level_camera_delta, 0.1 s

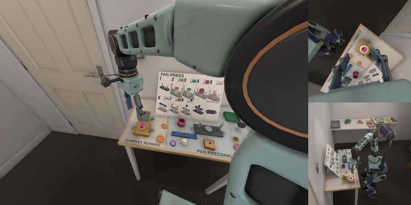R -92 340 350, 0 100 0, -64 0 77, 77. Base. Camera 551, 0 64 77, 100 0 0

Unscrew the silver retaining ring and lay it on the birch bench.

R506514510500542500493 B500500500
